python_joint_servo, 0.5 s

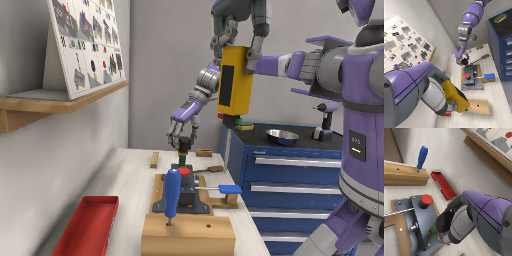R joints 120 72 -112 122 68 -42 25, 456 -213 158, 0 0 -100, 83 56 -1, 52, tips 15 13 125, 24 81 126, 6 80 125, -10 40 66. L joints 120 53 -62 112 107 -83 1, 425 115 408, -1 2 -100, -44 90 2, 35, tips 17 -19 124, 25 -70 126, 7 -69 125, -10 -43 56. Torso joints 456. Base. Camera 552 501 403, -16 -95 -26, -99 14 9
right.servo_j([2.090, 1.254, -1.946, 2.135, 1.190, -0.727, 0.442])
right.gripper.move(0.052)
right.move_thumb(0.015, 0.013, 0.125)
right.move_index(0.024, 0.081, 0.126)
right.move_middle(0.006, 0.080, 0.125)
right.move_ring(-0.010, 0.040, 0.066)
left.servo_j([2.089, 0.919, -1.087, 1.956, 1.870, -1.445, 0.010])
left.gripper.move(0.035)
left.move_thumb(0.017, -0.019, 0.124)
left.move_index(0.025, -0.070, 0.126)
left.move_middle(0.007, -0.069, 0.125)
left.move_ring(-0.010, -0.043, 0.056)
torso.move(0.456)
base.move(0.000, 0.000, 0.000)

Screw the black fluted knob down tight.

right.servo_j([1.996, 1.153, -1.794, 1.808, 2.038, -0.917, -0.931])
left.servo_j([2.106, 0.915, -1.079, 1.950, 1.877, -1.457, 0.014])
left.gripper.move(0.020)
left.move_thumb(0.022, -0.065, 0.106)
left.move_index(0.021, -0.046, 0.118)
left.move_middle(0.006, -0.049, 0.117)
left.move_ring(-0.010, -0.044, 0.056)
torso.move(0.452)
